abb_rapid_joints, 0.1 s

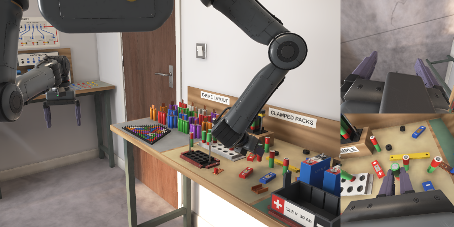R joints -36 46 -49 94 80 -45 -112, 109 -506 69, 37 -72 -58, -89 -46 1, 17. L joints -27 7 -13 130 0 -102 15, 260 187 184, 0 0 -100, 0 -100 0, 94. Torso joints 721. Base. Camera -907 2 523, 95 -17 -27, -18 -98 -2
T_ROB_R: MoveAbsJ [-36.3,45.6,-49.2,94.2,80.0,-44.6,-112.0], vmax, fine, tool0;
T_ROB_R: g_MoveTo 16.8;
T_ROB_L: MoveAbsJ [-27.1,7.0,-13.4,129.7,0.0,-101.8,15.1], vmax, fine, tool0;
T_ROB_L: g_MoveTo 94.0;
Set_torso [721.2];
Set_base [0.0,0.0,0.0];

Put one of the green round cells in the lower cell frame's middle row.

T_ROB_R: MoveAbsJ [-36.7,42.9,-47.1,90.9,77.4,-41.3,-110.8], vmax, fine, tool0;
T_ROB_R: g_MoveTo 0.0;
T_ROB_L: MoveAbsJ [-27.1,7.0,-13.5,129.6,0.0,-101.6,15.1], vmax, fine, tool0;
Set_base [0.1,0.1,0.0];
